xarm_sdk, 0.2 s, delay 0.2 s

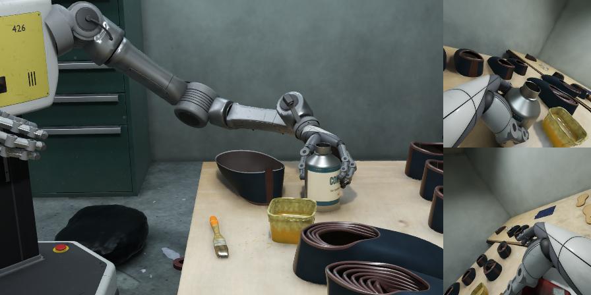R 626 -196 298, 37 86 -35, 92 -38 3, 104, tips 9 -10 133, 25 112 135, 7 113 135, -11 113 131. L 756 422 77, 40 -75 -53, -88 -47 0, 71, tips 12 -10 134, 25 -96 136, 6 -97 135, -11 -96 131. Camera 1698 -729 644, -70 63 -32, 68 74 -3
right.set_servo_cartesian([626.1, -196.4, 297.7, 174.6, -69.2, 72.4])
right.set_gripper_position(850)
right.move_thumb(8.8, -9.9, 133.1)
right.move_index(24.9, 112.2, 134.9)
right.move_middle(6.5, 112.7, 135.4)
right.move_ring(-11.4, 113.1, 131.4)
left.set_servo_cartesian([756.3, 422.2, 76.8, 179.8, -58.0, -61.8])
left.set_gripper_position(580)
left.move_thumb(11.9, -9.8, 134.0)
left.move_index(25.0, -96.2, 135.7)
left.move_middle(6.5, -97.3, 135.3)
left.move_ring(-11.3, -96.4, 131.3)

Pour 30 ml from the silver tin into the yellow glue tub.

right.set_servo_cartesian([626.1, -196.1, 297.8, 174.4, -69.2, 72.6])
left.set_servo_cartesian([756.4, 422.2, 83.5, 179.9, -58.0, -61.9])
left.set_gripper_position(460)
left.move_thumb(13.8, -43.2, 128.8)
left.move_index(23.9, -77.3, 134.6)
left.move_middle(6.4, -86.4, 134.3)
left.move_ring(-11.3, -90.3, 131.3)
